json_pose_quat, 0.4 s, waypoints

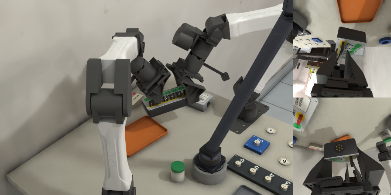R 202 -135 117, 23 49 -84, -90 43 0, 70. L 235 -28 149, -26 -57 -78, 91 -42 0, 26. Camera -437 639 846, 59 -55 -59, -71 -70 -6
{"right": {"position": [0.202, -0.135, 0.117], "rotation": [0.238, -0.514, 0.811, 0.151], "gripper": 0.070}, "left": {"position": [0.235, -0.028, 0.149], "rotation": [0.181, 0.794, 0.509, -0.279], "gripper": 0.026}}

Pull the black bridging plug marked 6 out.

{"right": {"position": [0.203, -0.136, 0.117], "rotation": [0.238, -0.512, 0.811, 0.150], "gripper": 0.060}, "left": {"position": [0.233, -0.027, 0.149], "rotation": [0.182, 0.794, 0.509, -0.277], "gripper": 0.000}}
